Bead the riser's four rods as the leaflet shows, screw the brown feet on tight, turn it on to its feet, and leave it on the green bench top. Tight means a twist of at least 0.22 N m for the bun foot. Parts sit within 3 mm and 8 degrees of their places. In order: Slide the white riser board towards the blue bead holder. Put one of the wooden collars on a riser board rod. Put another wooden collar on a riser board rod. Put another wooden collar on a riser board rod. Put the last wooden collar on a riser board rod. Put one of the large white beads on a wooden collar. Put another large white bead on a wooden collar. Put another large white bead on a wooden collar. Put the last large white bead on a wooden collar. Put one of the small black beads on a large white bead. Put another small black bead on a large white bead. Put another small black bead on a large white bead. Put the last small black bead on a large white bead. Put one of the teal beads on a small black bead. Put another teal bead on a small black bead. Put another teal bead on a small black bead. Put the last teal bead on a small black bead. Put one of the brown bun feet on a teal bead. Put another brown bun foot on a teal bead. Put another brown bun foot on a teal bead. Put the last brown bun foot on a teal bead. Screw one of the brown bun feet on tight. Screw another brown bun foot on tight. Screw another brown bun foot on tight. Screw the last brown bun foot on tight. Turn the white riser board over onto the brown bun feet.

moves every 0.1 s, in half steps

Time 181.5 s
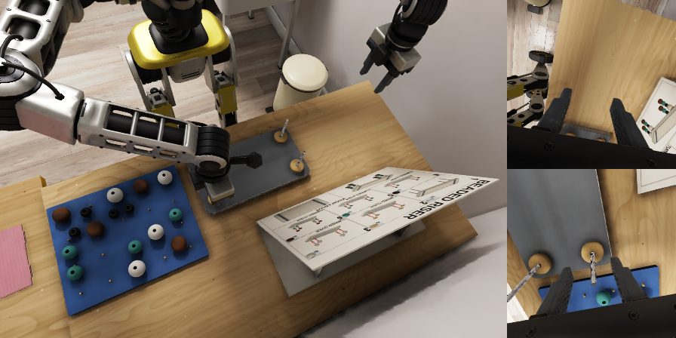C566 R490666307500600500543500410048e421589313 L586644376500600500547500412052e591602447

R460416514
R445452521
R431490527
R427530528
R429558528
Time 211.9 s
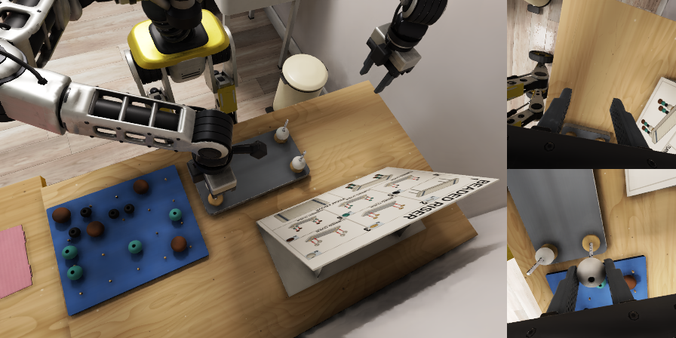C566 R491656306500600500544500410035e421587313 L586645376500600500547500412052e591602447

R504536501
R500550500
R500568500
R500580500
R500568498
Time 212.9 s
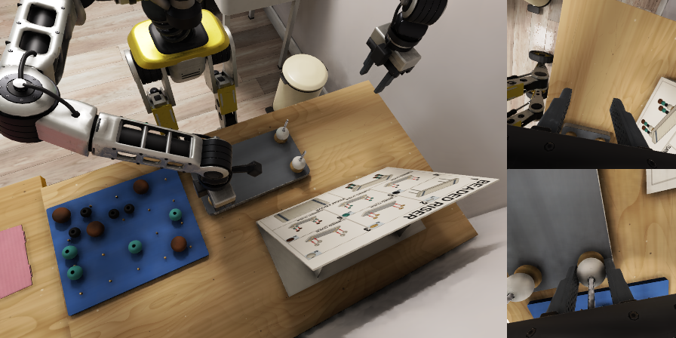C566 R492678306500600500544500410035e424598312 L586645376500600500547500412052e591602447

R500498500500500500514
hold
hold
hold
R498496500
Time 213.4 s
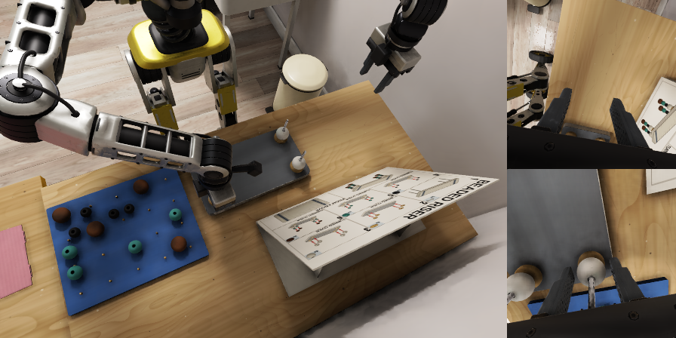C566 R492678306500600500544500410049e424598312 L586645376500600500547500412052e591602447

R500478500
R500454500500498500500
R498424500500494500500e487454503
R492404498502494500488
R477400495500494500500
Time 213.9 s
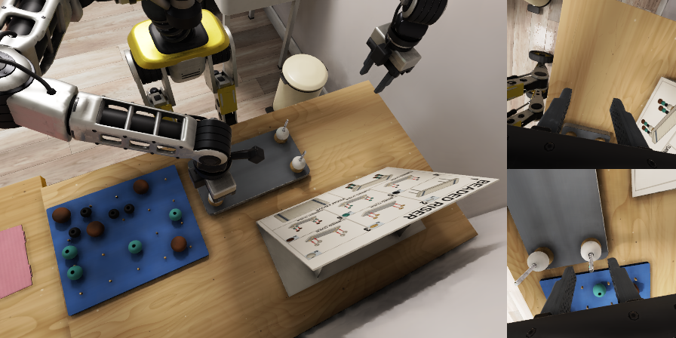C566 R490659306500600500547500412036e421590312 L586645377500600500547500412052e591602447

R457414493500494500500
R429450489502494500500
R407488487502494500500
R401524486500494500500
R405546484500496502500
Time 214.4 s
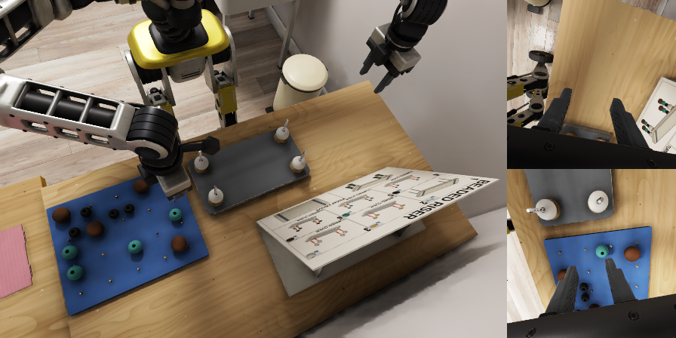C566 R468654303501600500552499414037e400586315 L586644376500600500547500412052e591602447

R409558485502496502500e425522519
R411562486500494500500
R413562488500494500500
R417560489500494502500
R433550490500496502500
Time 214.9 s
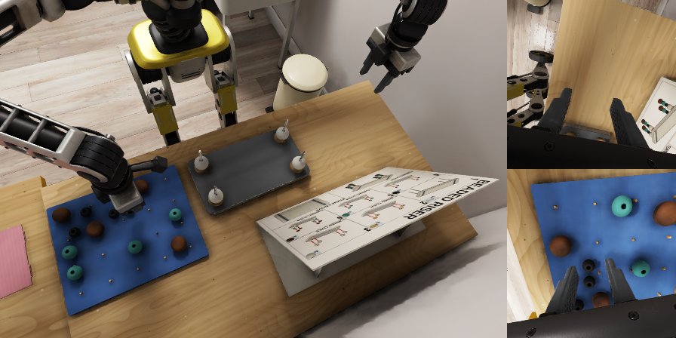C566 R445670299500600500556500417037e381594322 L586644376500600500547500412052e591602447

R453534492500496500500
R476516497
R492506498
hold
hold
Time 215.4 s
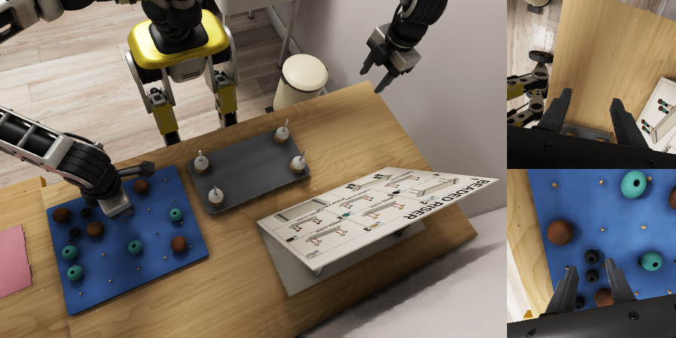C566 R440674298500600500557500418037e376597324 L586645376500600500547500412052e591602447

R502508500
R502520500
R500536500
R500546500
R500540500
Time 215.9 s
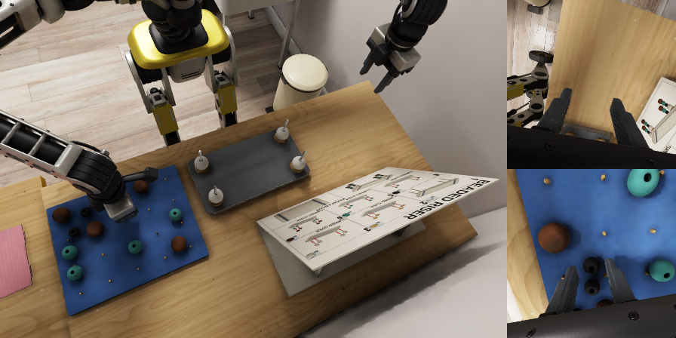C566 R440682298500600500557500418037e378599323 L586644376500600500547500412052e591602447

R502528500
hold
R500504500
hold
R500500500500500500481
hold
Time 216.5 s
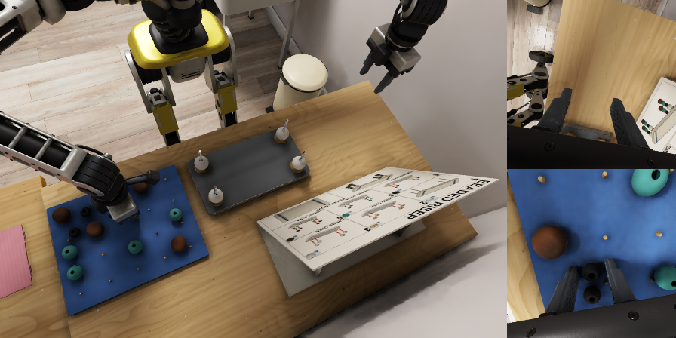C566 R440685298500600500557500418035e379600322 L586645376500600500547500412052e591602447

hold
hold
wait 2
R500476500
R502450500e495476505
R516426510500502500500
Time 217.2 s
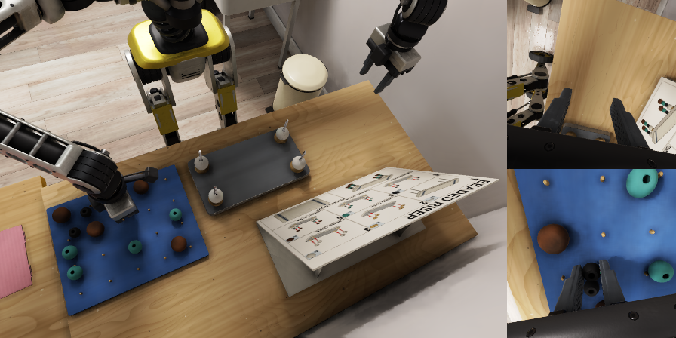C566 R440679298500600500557500418022e378598323 L586645376500600500547500412052e591602447

R534412521
R558424535502504500500
R578446547502504500500
R589458551500504500500
R591460554500504500500e579470472
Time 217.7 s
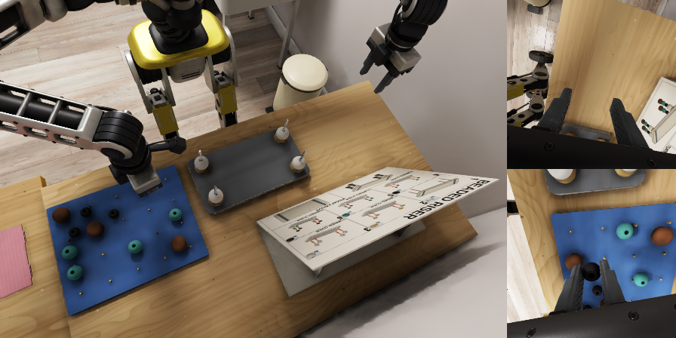C566 R458661308500600500554500416022e388591319 L586644376500600500547500412052e591602447

R591460554500504500500e583466476
R591462554500504500500e588470481
R591464554502506498500e590474488
R593466554500506498500
R593476554500504500500
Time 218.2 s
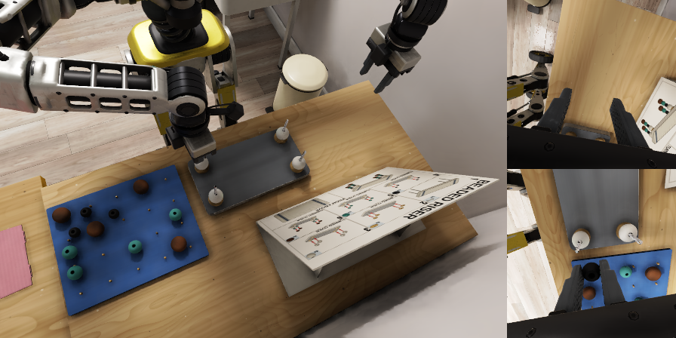C566 R483651323500600500550500413022e413582314 L586645376500600500547500412052e591602447

R595486554500504500500
R596496557500504498500
R596504557500504498500
R594512556500504498500
R595518556500504498500e601508535
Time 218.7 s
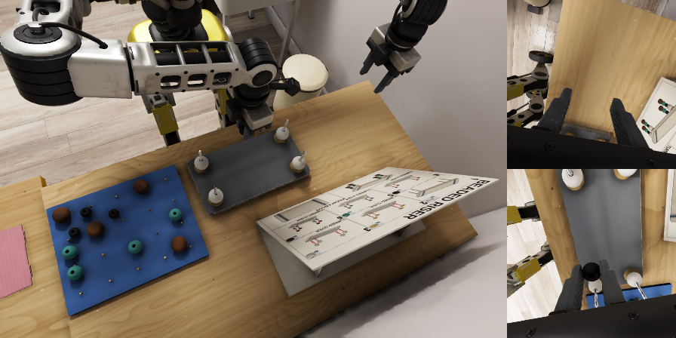C566 R509650339499600500547500412022e442582318 L586644377500600500547500412052e591602447

R595518554500504498500
R593516552500504500500
R575514544500504500500
R551510531498504498500
R526504514
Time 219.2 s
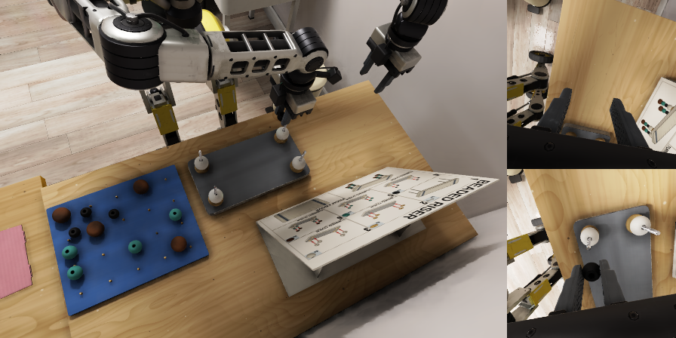C566 R531654352499600500543500410022e464586330 L586645377500600500547500412052e591602447

R508502502
hold
hold
R509510504
R517518508
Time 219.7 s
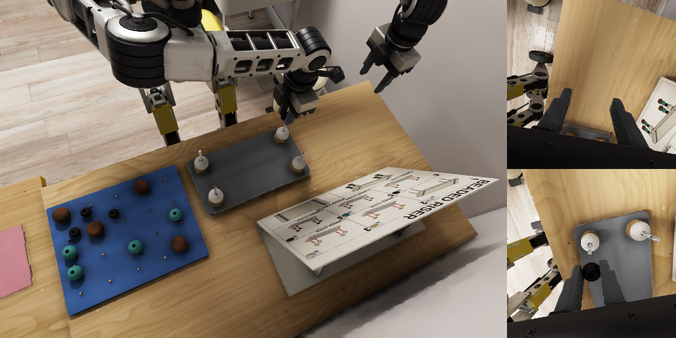C566 R533655352500600500543500410022e465587331 L586644376500600500547500412052e591602447

R515524507
R508528502
R502542500
R500554500
R500554500
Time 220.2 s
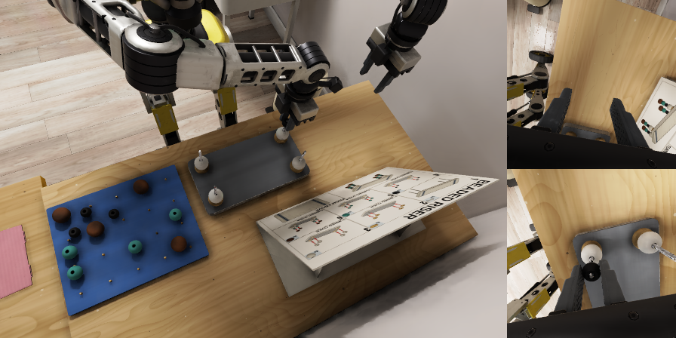C566 R535665353500600500543500410022e468593332 L586644377500600500547500412052e591602447

R498542500
R498524500
hold
hold
R500502500500500500515
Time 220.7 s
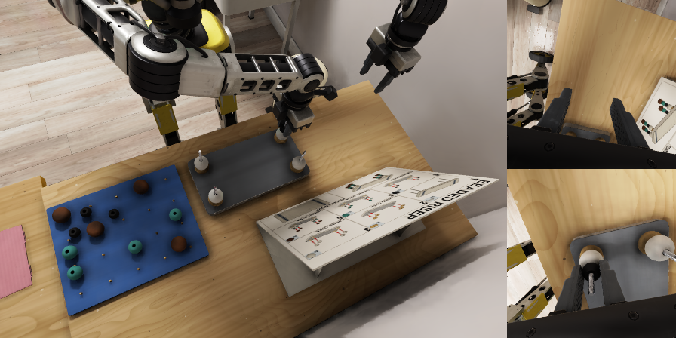C566 R535671353500600500543500410022e469596332 L586644377500600500547500412052e591602447

R500500500
hold
hold
R500496500
R498482500500502500500
R493466496500504500500
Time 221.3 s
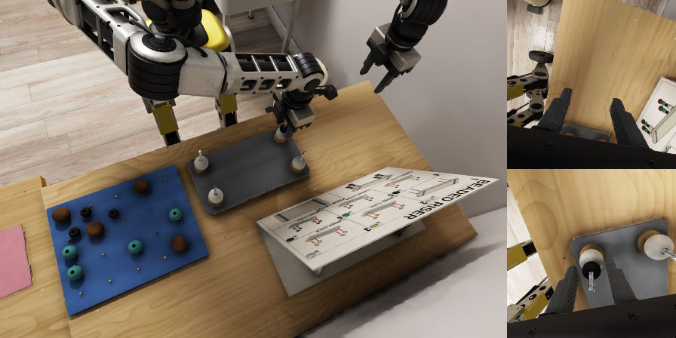C566 R535670353500600500542500409037e468595332 L586645376500600500547500412052e591602447

R468462479500506500500
R438468463500508500500
R418470452500510500500
R410470451502508502500
R409470448502508502500
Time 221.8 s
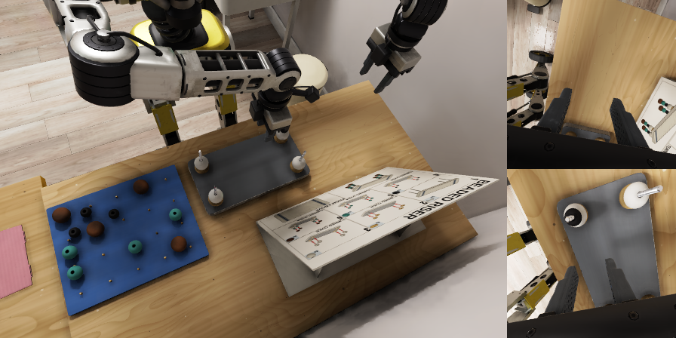C566 R518660344500600500536500407037e451587321 L586645376500600500547500412052e591602447

R409470446500508500500e403466468
R407472446500508500500
R407472448500508502500
R407474448500508502500
R407478446502508502500
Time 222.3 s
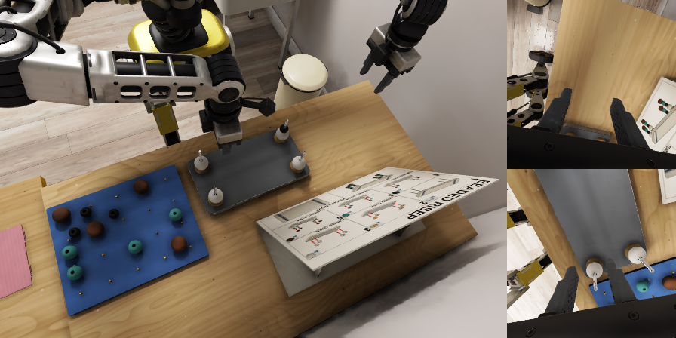C566 R492652329501600500528499404037e423580315 L586645376500600500547500412052e591602447

R405490446502508502500
R405502446500508502500
R407518446500508502500e406514511
R409530448500508500500e413518517
R412540451500508500500
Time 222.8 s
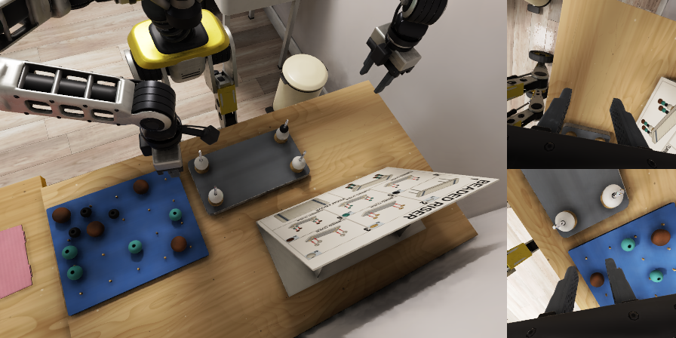C566 R466654314500600500521500402037e396584317 L586644376500600500547500412052e591602447

R414546452500508502500
R414550451500508502500
R414548450500508500500
R414548450500510500500
R418546452500508502500
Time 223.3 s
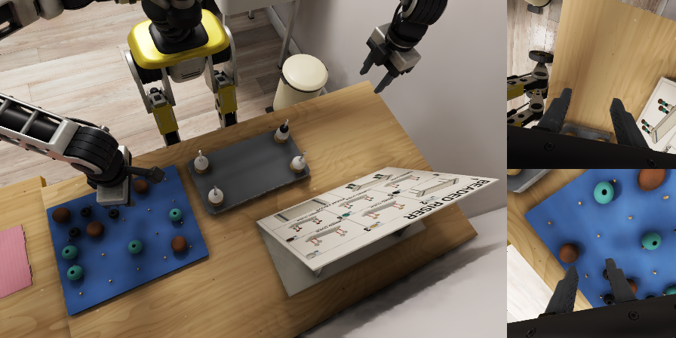C566 R443668301500600501513501401037e377593324 L586644377500600500547500412052e591602447

R434538464498506502500e469514520
R454526474498506500500
R477512485500504500500
hold
hold
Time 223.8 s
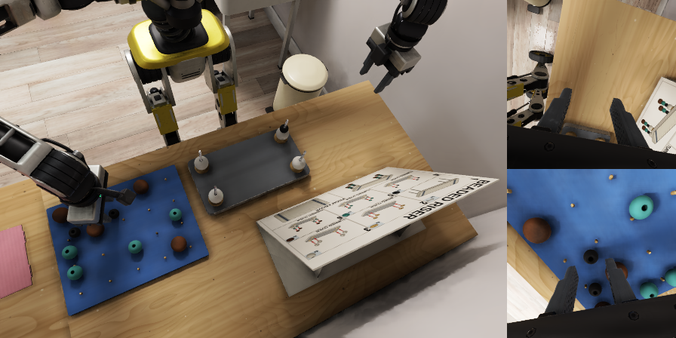C566 R432674295500600501509501400037e372595327 L586644376500600500547500412052e591602447

hold
hold
hold
R500510500
R500522500
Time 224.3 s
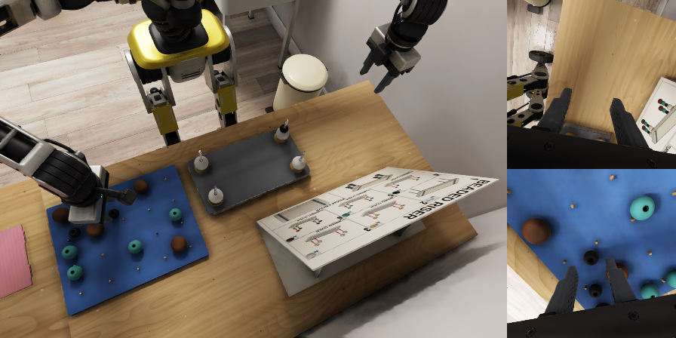C566 R432675295500600500509500400037e372596327 L586644377500600500547500412052e591602447

R502536502
R502544502
R500540500
R500528500
R500514500498500500500
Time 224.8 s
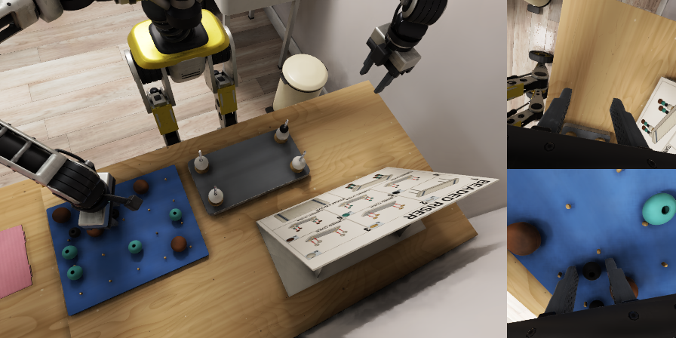C566 R432685295500600500509500400037e374599325 L586644376500600500547500412052e591602447

hold
hold
R500500500500500500480
hold
hold
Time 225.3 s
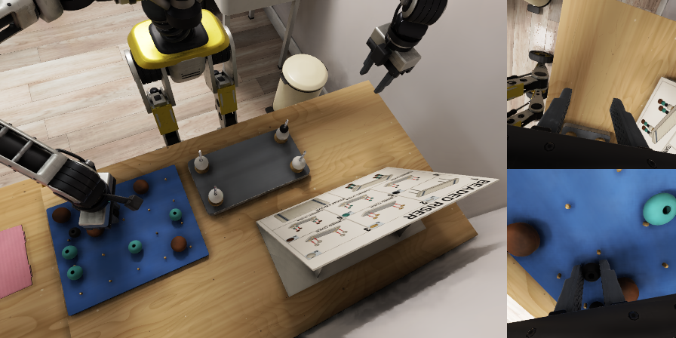C566 R432685295500600500509500400022e374599325 L586645376500600500547500412052e591602447

hold
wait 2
R500476500
R502452500
R517430506500498500500
R538418512500494500500e509470496
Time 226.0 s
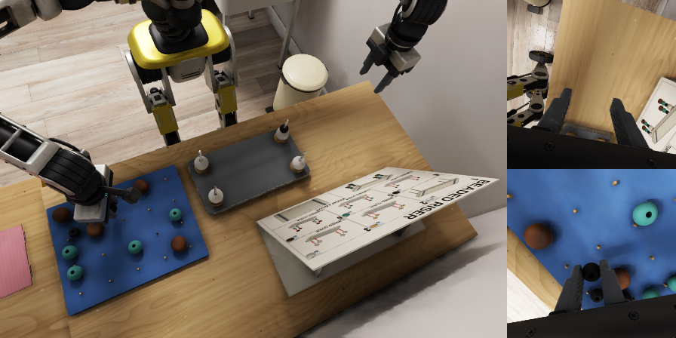C566 R435673296500600499510499400022e373596327 L586644376500600500547500412052e591602447

R565432522502492500500e539466478
R588456529502492500500e560470466
R599470533500492500500e573478462
R602474531500492500500e579476465
R602476531500490500500
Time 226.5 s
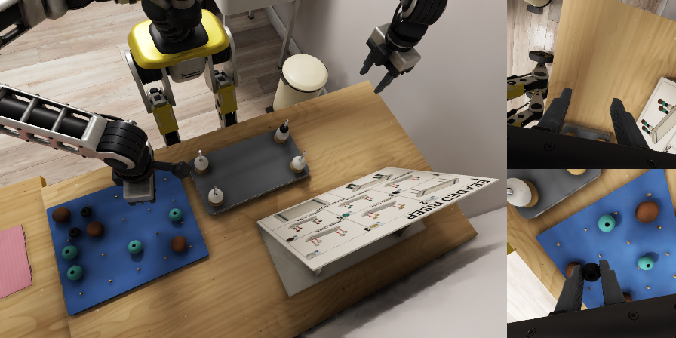C566 R459662304499600500518500402022e389588318 L586645377500600500547500412052e591602447

R601474533500490498500
R601474533500492498500
R599476533500492500500
R599476533500490500500
R602476531500490498500e596484501
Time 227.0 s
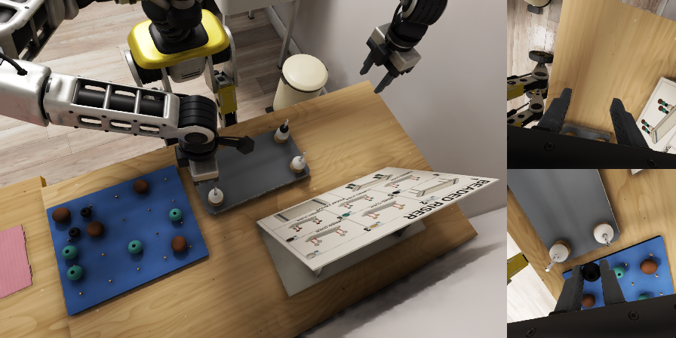C566 R487655313499600500527500404022e415585313 L586645376500600500547500412052e591602447

R602474531500492498500
R601474533500492500500
R599480533500490500500
R601484533500490498500
R603494534498492498500
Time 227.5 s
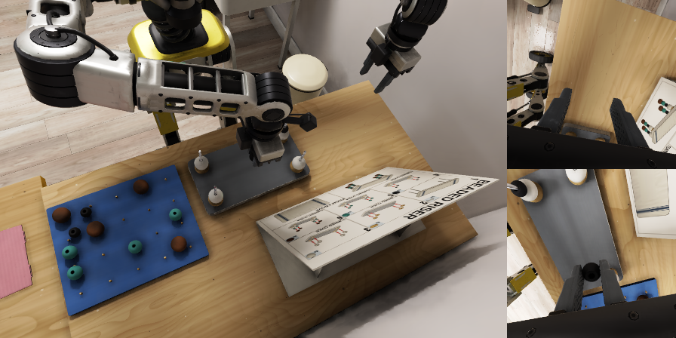C566 R516649322500600501535501406022e442583318 L586644376500600500547500412052e591602447

R604502532498492500500
R602514531500492500500
R598522531500490498500
R577524524498492498500
R552518515498494498500
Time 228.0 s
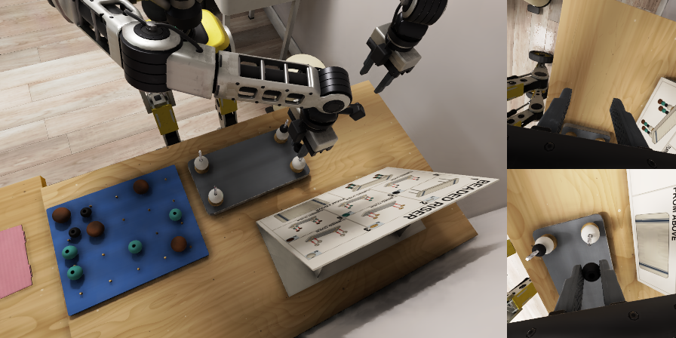C566 R540654330499600501542501409022e468591332 L586645377500600500547500412052e591602447

R525510505
hold
hold
hold
R511508504
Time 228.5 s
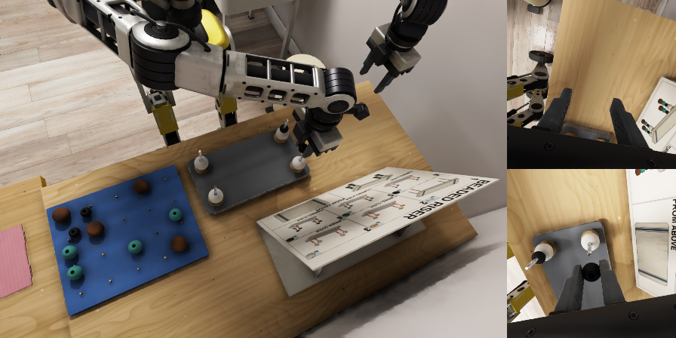C566 R542655330500600500543500409022e471592334 L586644376500600500547500412052e591602447

R521516508
R517522508
R507528504
R502542500
R500554500
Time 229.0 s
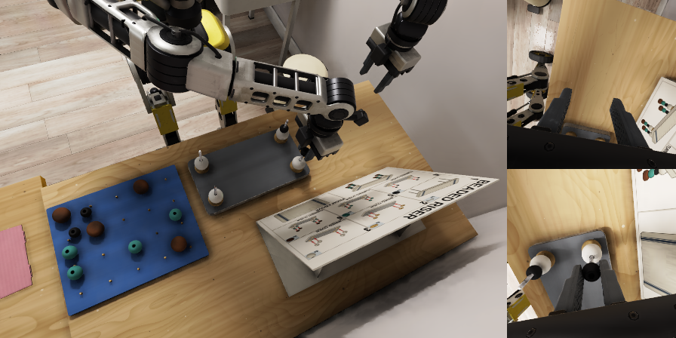C566 R545663332500600500543500410022e474597338 L586644376500600500547500412052e591602447

R500552500
R500542500
R500524500
hold
hold
R500500500500500500514
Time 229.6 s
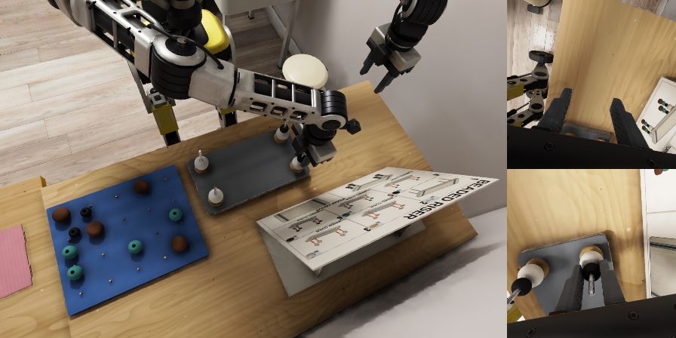C566 R545671332500600500543500410022e475602338 L586644376500600500547500412052e591602447

hold
hold
hold
R500496500500498500500
R500478500500492500500
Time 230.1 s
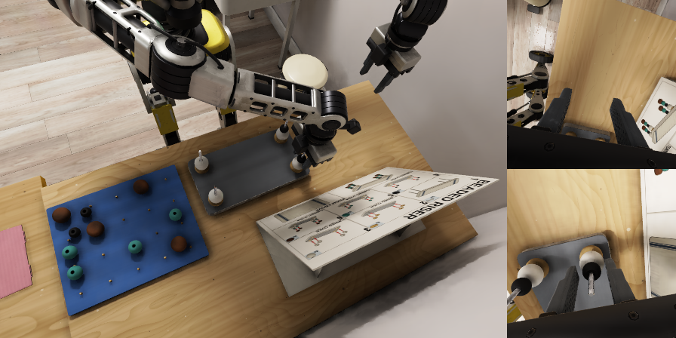C566 R545671332500600500543500410036e475602338 L586645376500600500547500412052e591602447

R496454499500486500500
R483428494500482500500
R466412489500478500500
R440418483500476500500
R419434477500476502500e420444444
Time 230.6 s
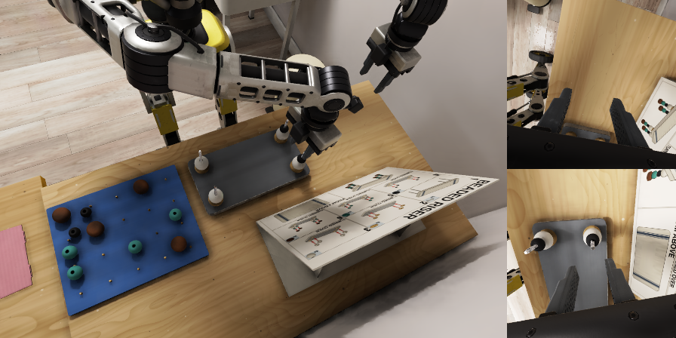C566 R538652330500600500559500419036e466590330 L586645377500600500547500412052e591602447

R408450473500476502500e411452447
R403460474502476500500e404462451
R399470473502478500500
R396480470502478502500
R394494470500476502500
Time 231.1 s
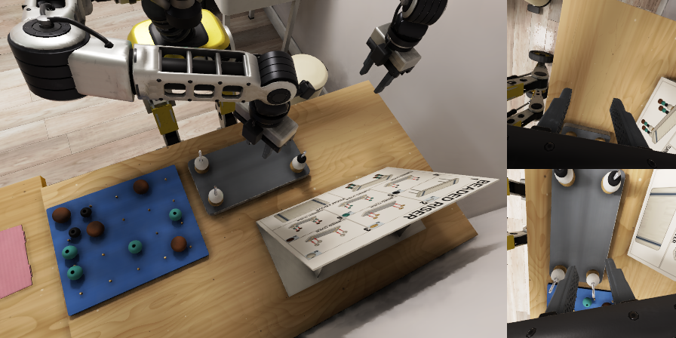C566 R511641322500600500575499434036e439580318 L586645376500600500547500412052e591602447

R394506468500476502500
R396520468502476502500
R398532471502476502500
R399538473502478502500
R402540471500478500500e405520505
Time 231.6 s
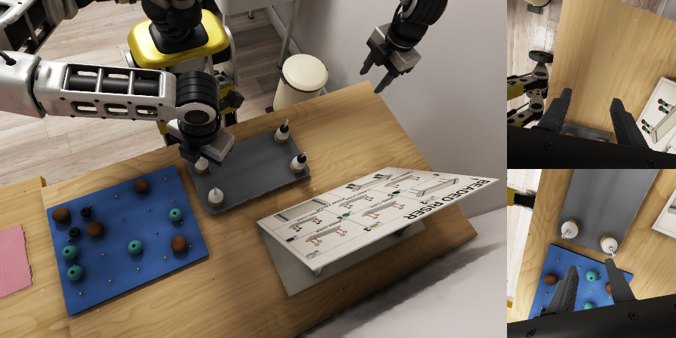C566 R483647314500600500588500453036e411585314 L586645376500600500547500412052e591602447

R402540471500476500500e408522511
R401538473500476502500e408524518
R402540471500476502500e409528524
R402538471500478500500e414526531
R402538471502478502500e417524536
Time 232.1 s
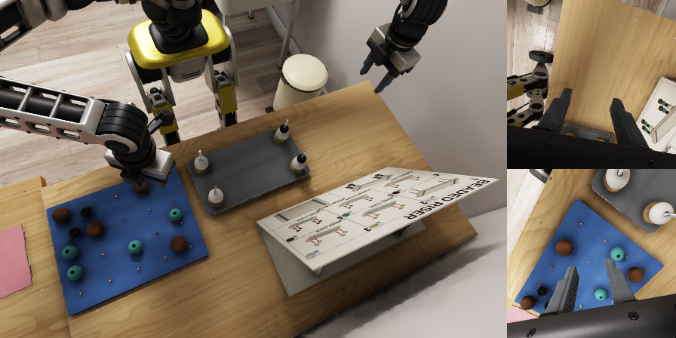C566 R455658306501600500597499474036e385591320 L586645376500600500547500412052e591602447

R402538471500476502500e422524541
R402538471500476500500e429524545
R401538473500476500500e435522548
R402540471500476502500
R406538472500478502500
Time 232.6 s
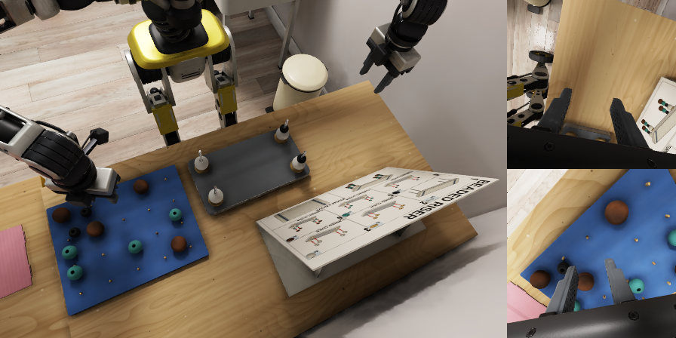C566 R428669299500600500600500496036e366598332 L586645377500600500547500412052e591602447

R423530478500480502500
R446520485500482500500
R473510492
hold
hold
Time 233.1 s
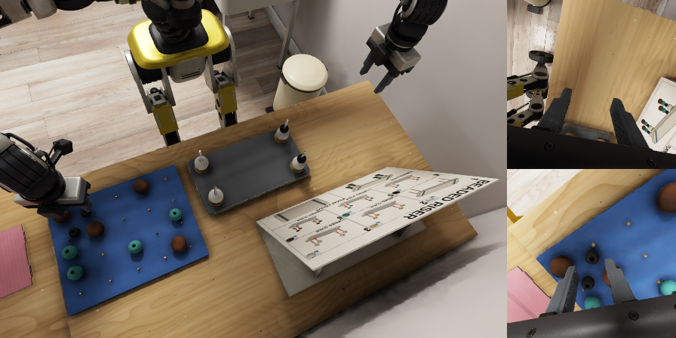C566 R416674295500600500600500509036e360600338 L586644377500600500547500412052e591602447

hold
hold
R500510500
R502522500
R502538500
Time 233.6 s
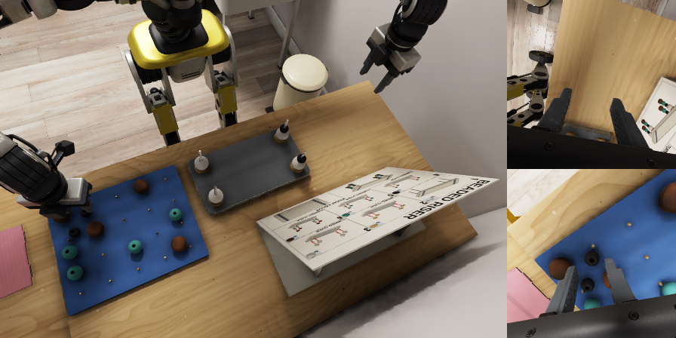C566 R416676295500600500600500508036e361601337 L586644377500600500547500412052e591602447

R500546500
R500540500
R500528500
R500514500
hold
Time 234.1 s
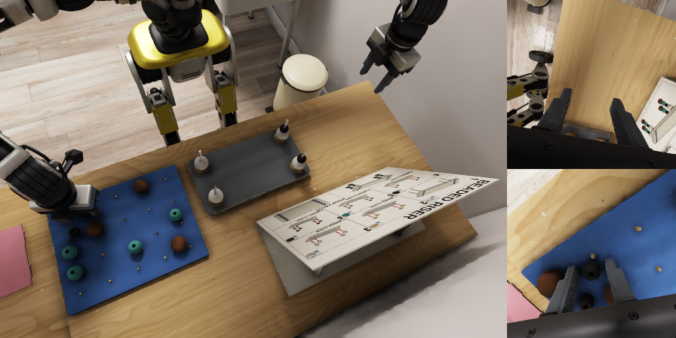C566 R416685295500600500600500508036e363602335 L586645376500600500547500412052e591602447

hold
R500500500500500500481
hold
hold
hold
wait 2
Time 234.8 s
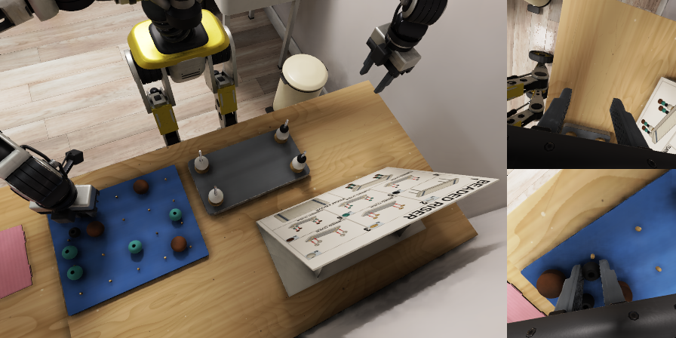C566 R416685295500600500600500508022e363602335 L586645376500600500547500412052e591602447

R500476500
R504452501500502500500
R518428510500514500500
R537418520500528500500
R563436531500540500500e521480480
